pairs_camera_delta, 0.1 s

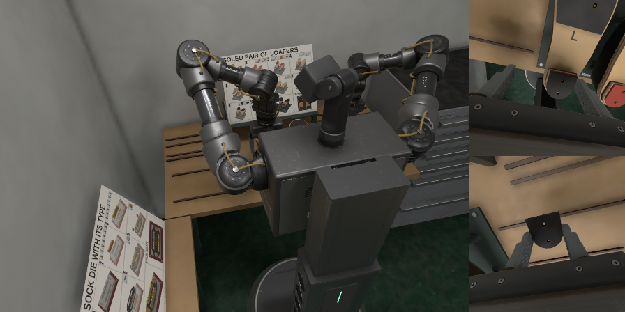R 488 -141 1432, 7 70 71, 98 -17 7, 48. L 122 -35 1245, 7 72 70, 98 -17 7, 98. Base. Camera 1057, -7 -71 -70

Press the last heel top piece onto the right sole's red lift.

R: position x=-39 y=+12 z=-44 rotation rx=-0.5 ry=-0.1 rz=+0.1 grip=-10 | L: position x=-51 y=-22 z=+22 grip=+11 | base forward=+0 left=+0 turn_left=+0.0
